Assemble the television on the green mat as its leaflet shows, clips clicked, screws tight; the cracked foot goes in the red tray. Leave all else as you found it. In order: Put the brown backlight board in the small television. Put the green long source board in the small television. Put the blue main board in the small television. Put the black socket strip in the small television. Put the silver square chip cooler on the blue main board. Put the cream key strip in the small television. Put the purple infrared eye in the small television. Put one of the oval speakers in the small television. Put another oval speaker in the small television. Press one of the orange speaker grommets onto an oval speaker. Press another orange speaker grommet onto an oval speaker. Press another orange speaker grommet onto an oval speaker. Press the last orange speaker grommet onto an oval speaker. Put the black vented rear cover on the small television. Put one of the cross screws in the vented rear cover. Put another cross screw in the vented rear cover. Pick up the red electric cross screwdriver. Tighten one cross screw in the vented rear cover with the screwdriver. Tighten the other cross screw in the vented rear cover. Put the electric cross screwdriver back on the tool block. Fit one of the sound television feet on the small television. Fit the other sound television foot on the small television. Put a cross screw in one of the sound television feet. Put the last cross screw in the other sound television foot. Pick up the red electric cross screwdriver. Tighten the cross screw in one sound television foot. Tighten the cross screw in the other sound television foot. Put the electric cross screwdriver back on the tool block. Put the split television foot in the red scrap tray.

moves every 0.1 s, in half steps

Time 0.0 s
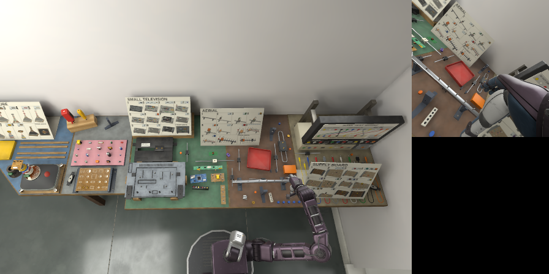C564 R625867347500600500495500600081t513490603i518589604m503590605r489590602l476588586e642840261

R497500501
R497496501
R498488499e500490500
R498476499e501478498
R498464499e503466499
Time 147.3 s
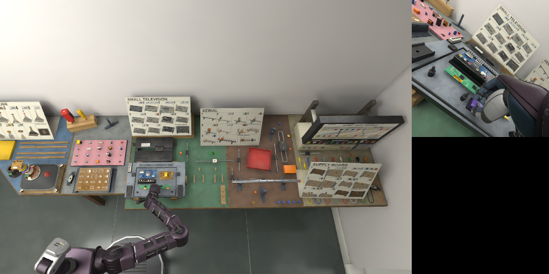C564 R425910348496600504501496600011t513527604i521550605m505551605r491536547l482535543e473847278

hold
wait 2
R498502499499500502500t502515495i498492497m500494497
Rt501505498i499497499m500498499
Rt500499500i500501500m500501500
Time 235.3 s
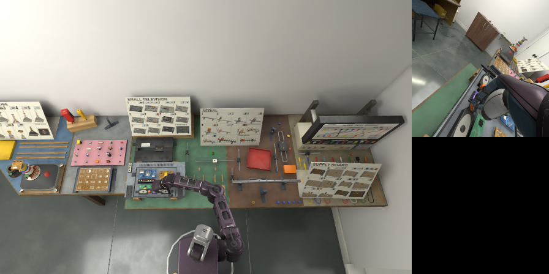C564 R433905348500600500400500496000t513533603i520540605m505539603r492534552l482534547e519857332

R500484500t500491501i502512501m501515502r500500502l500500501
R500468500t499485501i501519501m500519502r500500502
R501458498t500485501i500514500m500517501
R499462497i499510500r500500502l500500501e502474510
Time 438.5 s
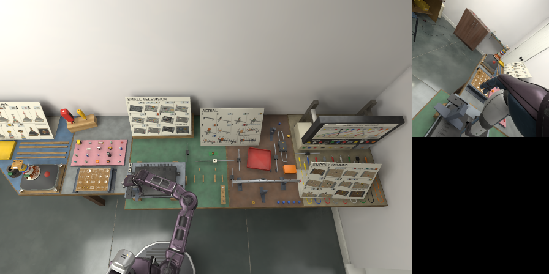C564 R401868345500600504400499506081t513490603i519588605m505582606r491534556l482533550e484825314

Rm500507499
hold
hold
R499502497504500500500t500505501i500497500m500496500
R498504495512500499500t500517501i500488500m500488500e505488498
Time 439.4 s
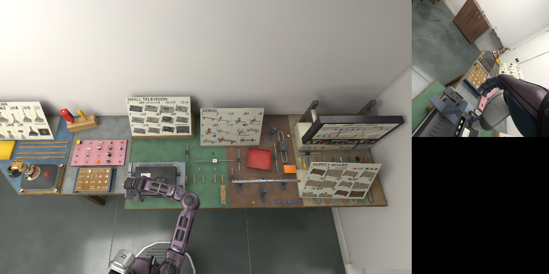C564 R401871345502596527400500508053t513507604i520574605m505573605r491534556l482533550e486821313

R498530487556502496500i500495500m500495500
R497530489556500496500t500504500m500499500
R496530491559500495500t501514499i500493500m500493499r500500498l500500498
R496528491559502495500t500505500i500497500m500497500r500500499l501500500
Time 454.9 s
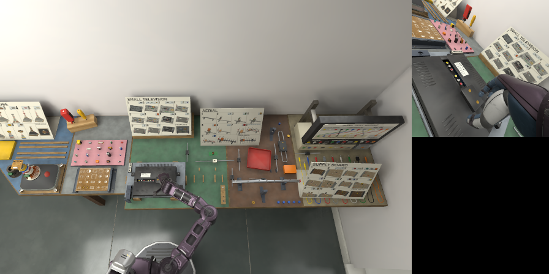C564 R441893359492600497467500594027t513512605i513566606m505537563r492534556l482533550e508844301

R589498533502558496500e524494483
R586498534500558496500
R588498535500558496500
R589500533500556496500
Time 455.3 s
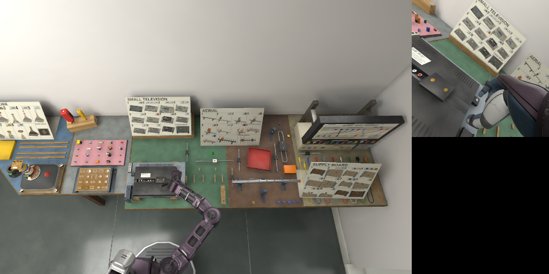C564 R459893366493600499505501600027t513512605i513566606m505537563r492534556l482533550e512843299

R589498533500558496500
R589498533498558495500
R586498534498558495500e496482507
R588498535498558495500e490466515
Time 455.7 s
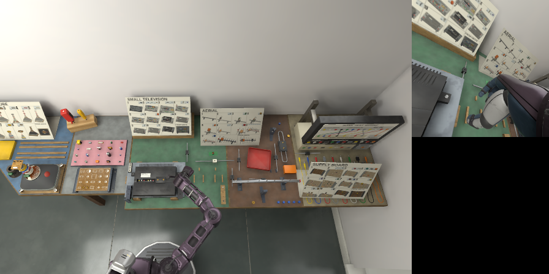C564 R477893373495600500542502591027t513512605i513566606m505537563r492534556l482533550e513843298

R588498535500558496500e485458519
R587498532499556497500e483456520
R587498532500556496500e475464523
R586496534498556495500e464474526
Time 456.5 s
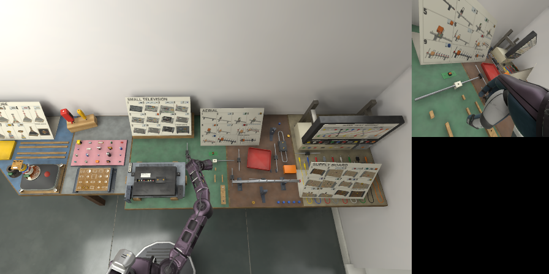C564 R507893384499600500589501546027t513512605i513566606m505537563r492534556l482533550e502834307

R513498505e484508510
R504500500501504498500e495504502
hold
hold
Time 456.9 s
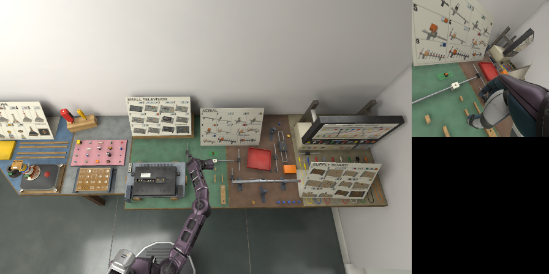C564 R508893385500600500590500543027t513512605i513566606m505537563r492534556l482533550e500834308

R496498498
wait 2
R497496496
hold
R497496496
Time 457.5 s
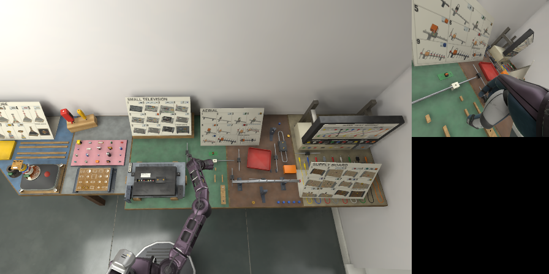C564 R508893385500600500590500543027t513512605i513566606m505537563r492534556l482533550e500834308

hold
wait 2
B501497496
B502488486
B504474471
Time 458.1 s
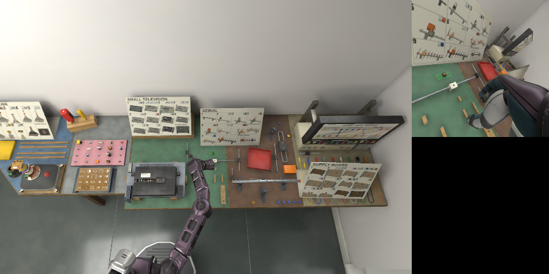C564 R509892384500600500591500542027t513512605i513566606m505537563r492534556l482533550e503834307

R505502498 B506461456
B507452445
B508447439
B508446438
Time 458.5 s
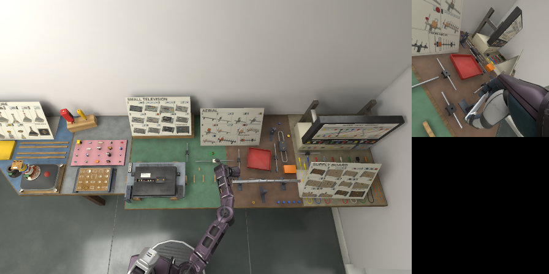C564 R555893371500600500596500527027t513512605i513566606m505537563r492534556l482533550e534834297

B507448440
B506455448
B505465460
B504478474
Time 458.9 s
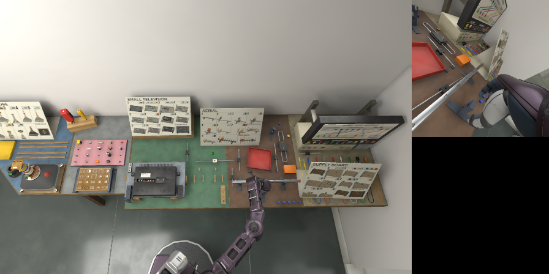C564 R596893351500600500599500512027t513512605i513566606m505537563r492534556l482533550e564834281

B501491490
hold
hold
hold
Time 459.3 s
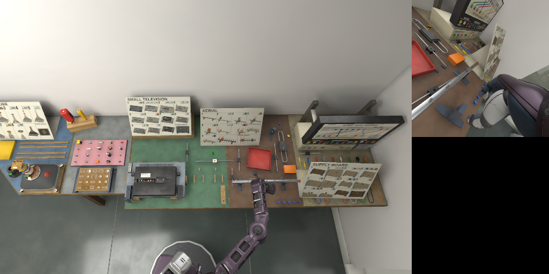C564 R599892349500600500599500511027t513512605i513566606m505537563r492534556l482533550e567834279

hold
hold
hold
hold
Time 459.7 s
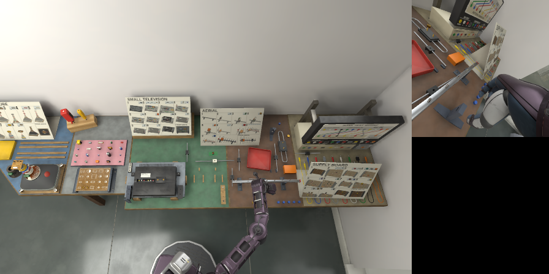C564 R600893349500600500599500510027t513512605i513566606m505537563r492534556l482533550e567834279

hold
hold
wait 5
R497506501
R497516501
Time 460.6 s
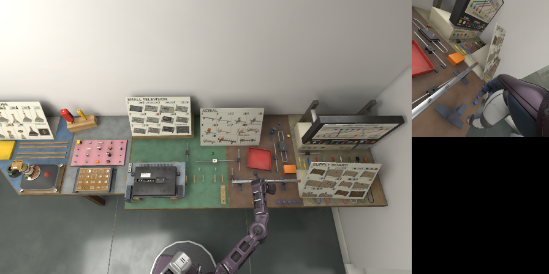C564 R600893349500600500599500510027t513512605i513566606m505537563r492534556l482533550e567834279

R495536504
R497550505
R497556505
R496552503
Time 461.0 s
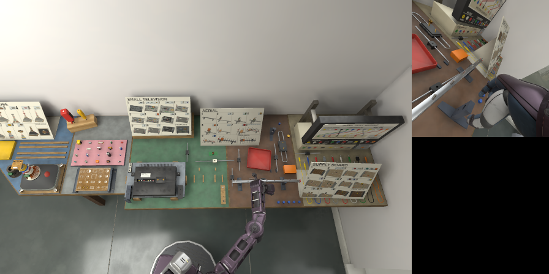C564 R600902350500600500599500510027t513512605i513566606m505537563r492534556l482533550e563840282

R496538498
R496524498
R499510497
hold
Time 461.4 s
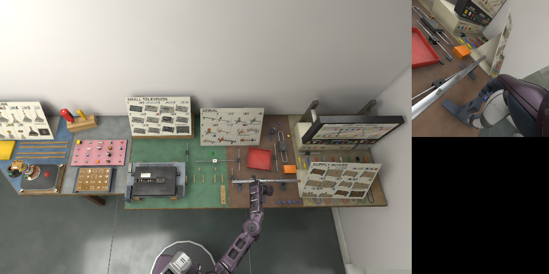C564 R600908350500600500599500510027t513512605i513566606m505537563r492534556l482533550e561844283

hold
R498498499
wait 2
Rt500507500i500494500
Rt500513500i500488500
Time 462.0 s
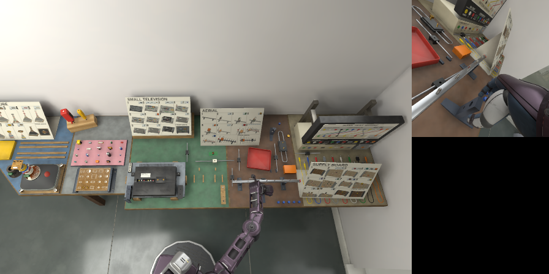C564 R600908350500600500599500510025t513513605i513565606m505537563r492534556l482533550e561844283

Rt500513500i500488500
Rt500510498i501491498m500500499r500500499
Rt500501499i500497499
Rt501512497i502486496m500500498r500500498l500500499
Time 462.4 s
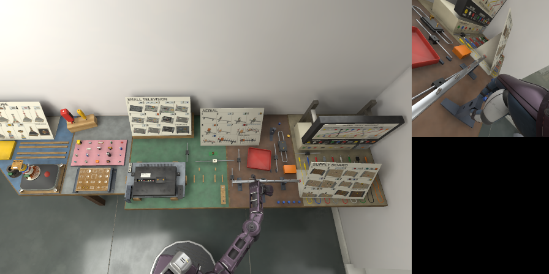C564 R600908350500600500599500510012t513522604i513556605m505537562r492534555l482533550e561844283

Rt502523492i503476491m500500497r500500497l500500498
Rt504534485i506468484l501500498
R496496498t504533485m500500497r500500498l501501498
R497486496t504531486i506471485m500500497r500500498l501501498
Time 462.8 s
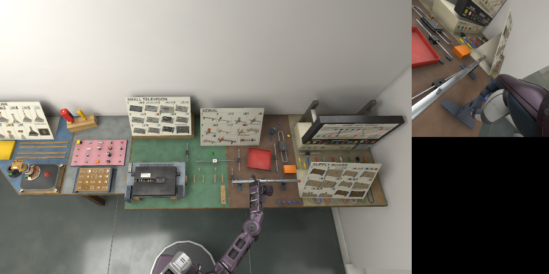C564 R600908350500600500599500510009t513524604i513554605m505537558r492534552l482534547e561844283

R497472492t503528488i505473487r500500498
R500446482t503525490i505475489m500500497r500500498l500500498
R500424475t502522492i504478491r499500498l500500498e545446465
R500408475t502520493i503480493m500500498r499500498e540428467
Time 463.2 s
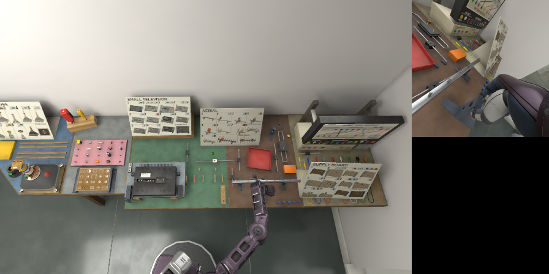C564 R600897347500600500599500511009t513523604i513554605m505537555r492534550l482534545e567838278

R494408481500498500500t501518494i503482494m500500498r500500498l500500498e529426475
R480420490499490502500t501516495i503483495r500501498
R463440492499480502500t501514496i503484495m500501498l500501499e516438479
R446462495497468501500t501513496i502485495e514448478
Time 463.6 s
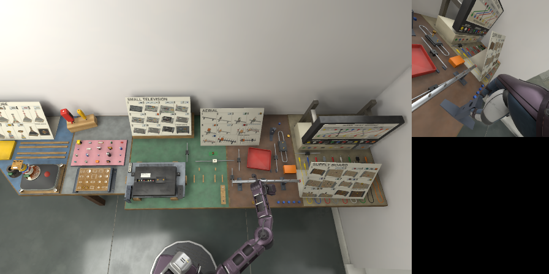C564 R596883345500600500598500520010t513523604i513555606m505537553r492535548l482535543e572825274

R430480495498460499500t501512497i502486496r500501499e513464480
R415488499500452500500t501512497i502487496e515478476
R403492499500446500500t501514496i502486495r500501499
R399490499499444502500
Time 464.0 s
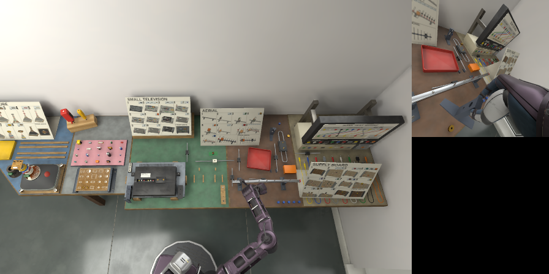C564 R582882345501600500589499546011t513523604i513554605m505538552r492536547l482535543e574819269

R397490498499442502500t501515495i502486495
R399490499499442502500t502518494i503483494
R399492499499442502500t502521493i503480493
R398490501501442503500t502522492i504479491
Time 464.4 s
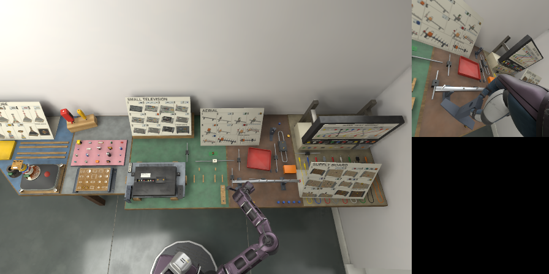C564 R560880345500600500561500579010t513523604i513554605m505538552r492536547l482535543e575818267

R399490499501444503500
R399490499500444500500i504479492
R399492499500442500500t503523492i503478491e487490516
R399492499499442502500t504525490i502475489
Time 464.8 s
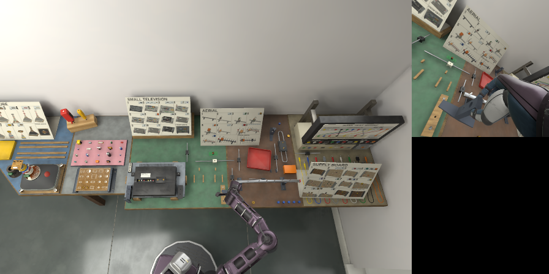C564 R541878345501600500527500596010t512523604i512554605m505538552r492536547l482535543e574817269

R399490499499442502500
R399490499499444502500t503523492i504478491
R399492499500444500500t503521493i504479492
R399490499502444501500t502520493i503480492e474492529
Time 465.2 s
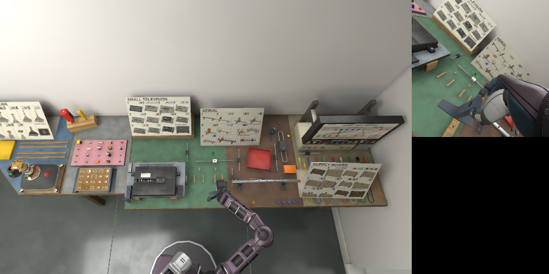C564 R522877345501600500490501599010t513523604i516554605m505538552r492536547l482535543e570816274

R399490499502442501500t502519494i500480493e470490532
R399490499499442502500e466492534
R399492499499442502500t503519494i502481493e463498537
R399492499499442502500t503517495i503483494e457500539
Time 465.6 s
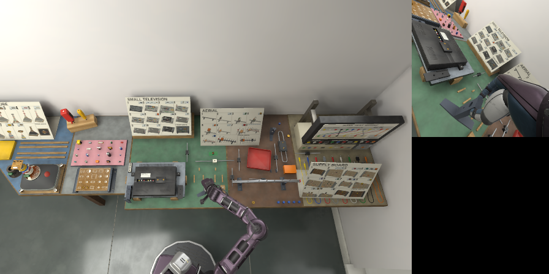C564 R503875345500600499452501588010t513523604i513554605m505538552r492536547l482535543e563814281

R402490498502444501500t502515496i502486495
R399490499500442500500t501513497i502487496
R399490499500442500500i502488496
R399492499500442500500t501514496i502487496
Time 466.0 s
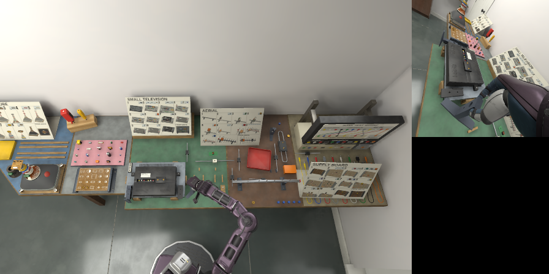C564 R484874346500600499423501564011t514522605i513554605m505538552r492536547l482535543e554816289

R400492497502444501500
R400492497502444501500t500513496i502488496
R400492497499442502500t500515496i502487496
R402492498500444500500t500516495i502486495e408530538
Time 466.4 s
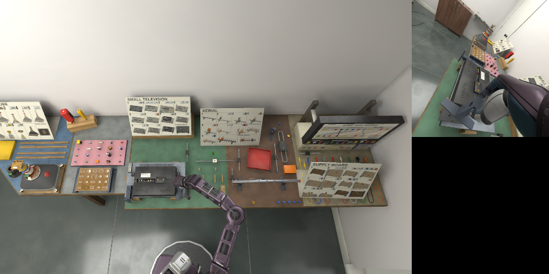C564 R465872346500600499405500530010t513523604i513554605m505538552r492536547l482535543e540823298

R408494499502448501500t501517494i503483494e407524531
R422496498502456501500e417514520
R438502497502466501500t502518494i503482493
R458518498500476500500t502520494i503481493
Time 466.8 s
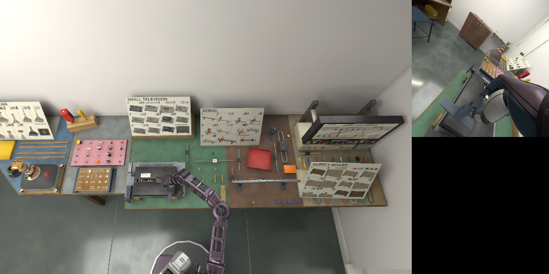C564 R452872346500600500400500505010t513523604i513554605m505538552r492536547l482535543e523827303

R472534497500484500500i504480492
R486540497t502521493
R494534499
R498520499
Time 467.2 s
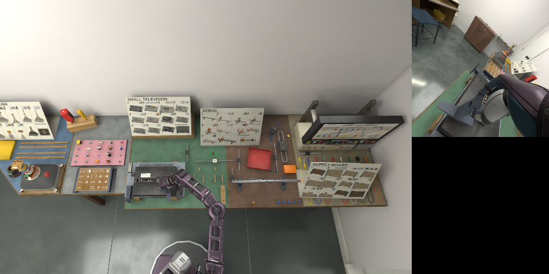C564 R448879346500600499400500498010t512523604i517554605m505538552r492536547l482535543e518832303

Rt503523492i500478491
Rt504523491
Ri500477490
Rt506523491
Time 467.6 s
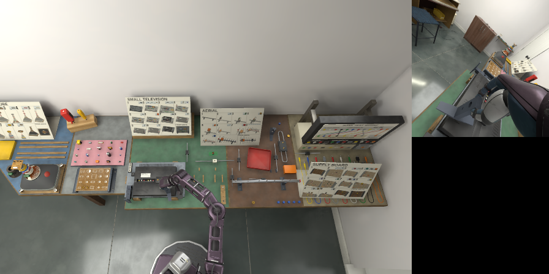C564 R448880346500600500400500498009t512524604i517554606m505538552r492536547l482535543e518833303

hold
hold
Rt504522493i500478491
hold
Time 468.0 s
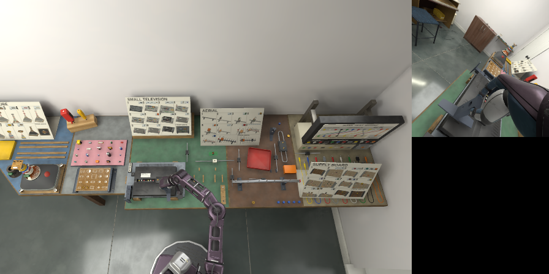C564 R448880346500600500400500498010t514523604i514554605m505538552r492536547l482535543e518833303

R501500498t504521493i501479492
Rt502519494i502482494
R501500498500498500500t501516495i503485495
Rt499514496i502486496
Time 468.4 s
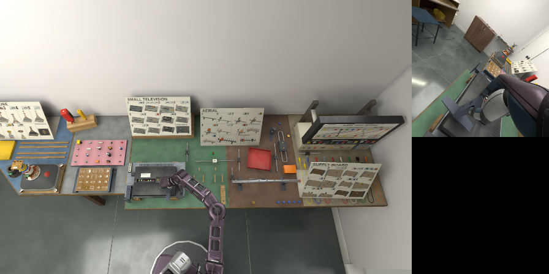C564 R448880346500600499400500498010t517524604i513554605m505538552r492536547l482535543e519833303

Rt499512497i502487496
hold
R499500497503498499500t499512497
R499502497503492499500t499513496
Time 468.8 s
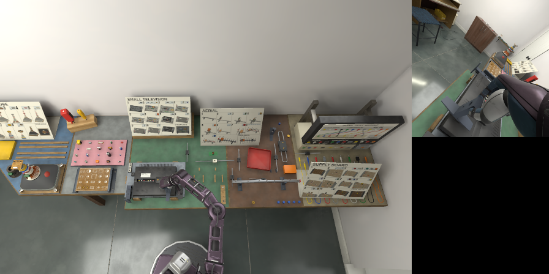C564 R448880346500600500400500496011t515523605i513554605m505538552r492536547l482535543e519833303

R498504499504488500500
R496506498504488500500t499513496
R496506498505490498500t499515495i502485495
R499506497t500516495i503484494
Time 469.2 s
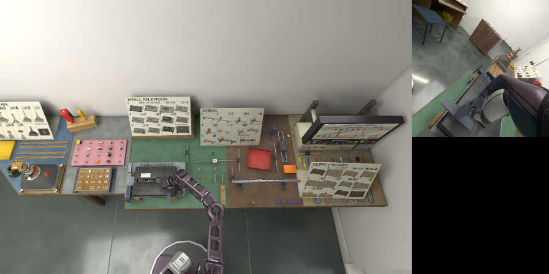C564 R448881346501600503401501489010t514523604i513554605m505538552r492536547l482535543e517834303

R499506497t500517495i503483494
R499506497t500518494i503482493
R498508499t501521493i504480492
R498508499i504479492
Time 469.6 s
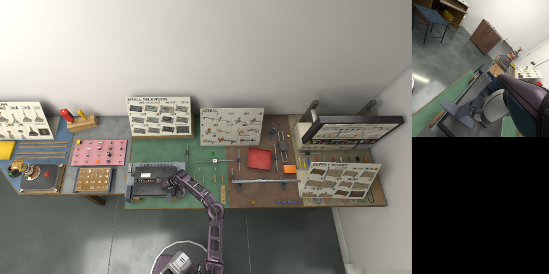C564 R448883346501600503401501489010t513523604i515554605m505538552r492536547l482535543e517835303

R498506499
R499498497t503526490i501475489
Rt504526490
Rt505526490
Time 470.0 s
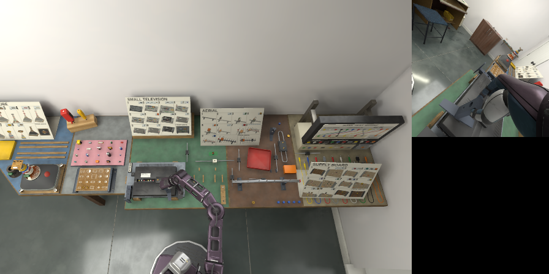C564 R448883346501600503401501489010t512523604i513554605m505538552r492536547l482535543e517835303

hold
hold
hold
Rt501516495i502485495
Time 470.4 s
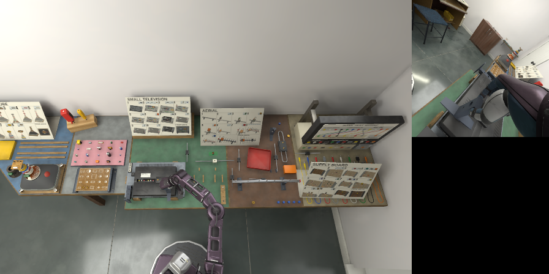C564 R448883346501600503401501489010t514523604i513554605m505538552r492536547l482535543e517835303

Rt500503499i500497499
Rt500498500i500502500
R498500499t500496500i500503500
Rt500493500i500507500m500500501r500499501l500499501
Rt499490500i500511500m500499505l500500502
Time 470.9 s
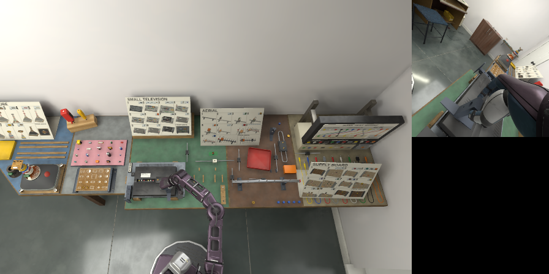C564 R448883346501600503401501489018t514518604i512560605m505538553r492535547l482535544e517835303

Rt499493500i500508500m500498506r500499505l500498504
Rt499497500m500499506r500499504l500499502
Rm500500505l501498503
Rm500501504r500499504l501499503
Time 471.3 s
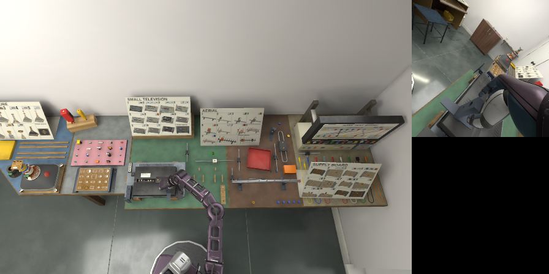C564 R448883346501600503401501489026t513513604i512566605m505536560r492534551l482533547e517835303

R499494497r500500504
R499482497
R499464497l500500501
R498444499
